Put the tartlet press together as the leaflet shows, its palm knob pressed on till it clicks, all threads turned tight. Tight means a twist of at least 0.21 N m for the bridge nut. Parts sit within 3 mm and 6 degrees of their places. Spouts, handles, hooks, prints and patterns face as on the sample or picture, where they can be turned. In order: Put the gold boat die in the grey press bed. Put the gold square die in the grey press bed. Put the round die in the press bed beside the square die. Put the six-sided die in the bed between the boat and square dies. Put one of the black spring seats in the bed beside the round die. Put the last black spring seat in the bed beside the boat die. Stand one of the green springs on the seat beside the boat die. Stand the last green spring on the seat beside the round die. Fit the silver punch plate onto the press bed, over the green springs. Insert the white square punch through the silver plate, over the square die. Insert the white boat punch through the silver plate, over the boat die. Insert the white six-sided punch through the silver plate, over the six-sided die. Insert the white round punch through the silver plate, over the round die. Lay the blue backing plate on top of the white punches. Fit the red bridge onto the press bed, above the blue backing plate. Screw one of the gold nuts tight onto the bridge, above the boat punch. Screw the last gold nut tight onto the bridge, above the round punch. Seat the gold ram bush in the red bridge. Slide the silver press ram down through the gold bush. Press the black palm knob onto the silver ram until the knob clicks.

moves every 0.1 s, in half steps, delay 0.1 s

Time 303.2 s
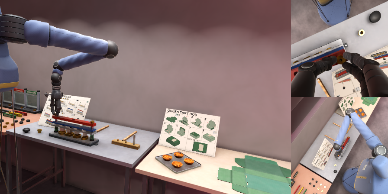C510 R339610640500600501433500575015t500482676i515518678m485519678e436485620

R495498497500594500500e504506493
R495498497500592500500
R495498497500562500500
R497498498500524500500
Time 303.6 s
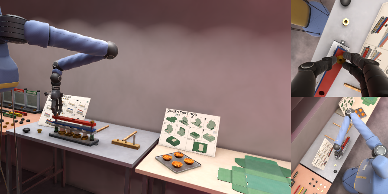C510 R338610639500600501505499600015t500482676i515518678m485518678e436487620

hold
hold
R498498496500498500500t500507497i500494498m500493497
R498498496500496500500t500501500i500499500m500499500
